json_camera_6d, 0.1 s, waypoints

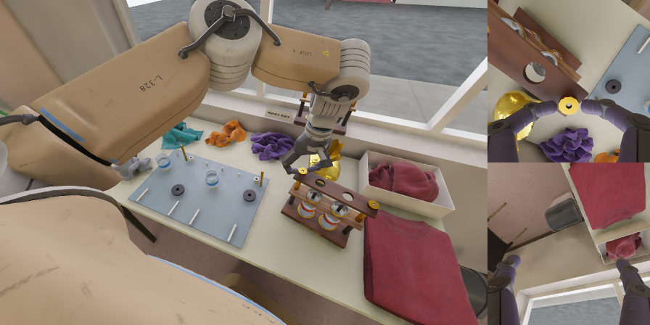R 603 155 202, 32 41 85, -63 -58 52, 126, tips 0 -74 146, 0 74 147. L 173 29 547, 0 67 75, -99 11 -10, 28, tips 0 23 130, 0 -22 131. Base. Head 36 48. Camera 627, 0 -67 -74
{"right": {"position": [0.603, 0.155, 0.202], "rotation": [-0.706, 0.704, -0.078, -0.633, -0.577, 0.516], "gripper": 0.126, "thumb": [0.000, -0.074, 0.146], "index": [0.000, 0.074, 0.147]}, "left": {"position": [0.173, 0.029, 0.547], "rotation": [0.148, 0.738, -0.658, -0.989, 0.111, -0.098], "gripper": 0.028, "thumb": [0.000, 0.023, 0.130], "index": [0.000, -0.022, 0.131]}, "base": [0.000, 0.000, 0.000], "head": [0.627, 0.837]}

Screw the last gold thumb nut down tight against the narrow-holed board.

{"right": {"position": [0.603, 0.155, 0.202], "rotation": [-0.707, 0.702, -0.087, -0.635, -0.576, 0.515], "gripper": 0.126, "thumb": [0.000, -0.074, 0.146], "index": [0.000, 0.074, 0.147]}, "left": {"position": [0.173, 0.029, 0.546], "rotation": [0.659, 0.560, -0.502, -0.752, 0.491, -0.439], "gripper": 0.018, "thumb": [0.000, 0.018, 0.131], "index": [0.000, -0.017, 0.131]}, "base": [0.000, 0.001, 0.000], "head": [0.614, 0.837]}
